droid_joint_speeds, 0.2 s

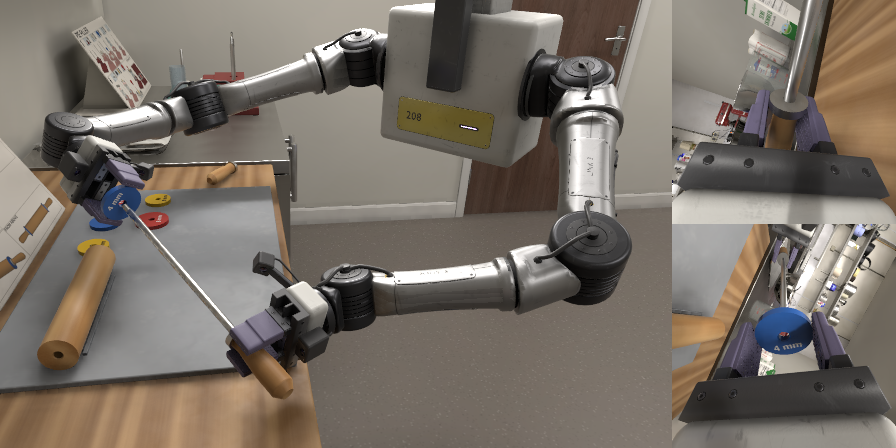R joints 69 39 -59 59 138 -70 -20, 680 -234 179, 14 95 -27, -49 31 81, 56. L joints 65 23 -85 79 -32 -47 29, 732 71 90, 98 -19 1, -4 -26 -97, 31. Torso joints 315. Base. Camera 1079 441 517, -73 -51 -46, -59 81 3

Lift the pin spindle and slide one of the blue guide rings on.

[-0.03, -0.10, 0.00, 0.03, -0.06, 0.12, 0.04, 0.50, 0.00, 0.00, 0.00, 0.00, 0.00, 0.00, 0.00, 0.77, 0.000, 0.000, 0.000, 0.00]
